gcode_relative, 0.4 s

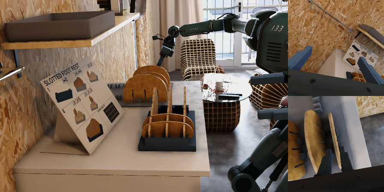R 468 -654 119, 44 -9 -89, -19 -98 0, 18. L 354 508 298, 97 -23 -7, -19 -92 35, 110. Base. Camera 646 1229 546, -4 -95 -30, -100 6 -5

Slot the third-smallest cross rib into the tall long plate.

T1 G91 G1 X3.7 Y-1.3 Z-8.9
